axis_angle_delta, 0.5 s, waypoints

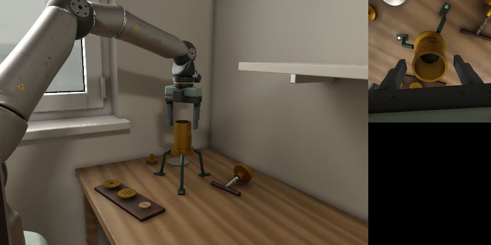R 307 -546 198, 0 0 -100, -83 -55 0, 80. Base. Camera -499 -80 411, 84 -49 -22, -50 -86 2

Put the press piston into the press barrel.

position: 5.9 -1.5 -0.1; rotation: -0.34 -0.44 0.83 10.8; gripper: 6.4
base: 0.0 0.0 0.0
